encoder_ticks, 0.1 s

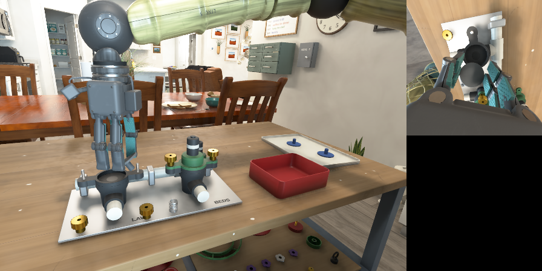R joints 109 -7 72 81 113 74 29, 664 328 920, -1 0 -100, 79 -61 -1, 52. Torso joints 566. Camera 221 424 1105, 79 -53 -31, -55 -83 4
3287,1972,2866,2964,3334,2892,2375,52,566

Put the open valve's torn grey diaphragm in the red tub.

3307,1979,2883,2965,3350,2913,2371,48,566
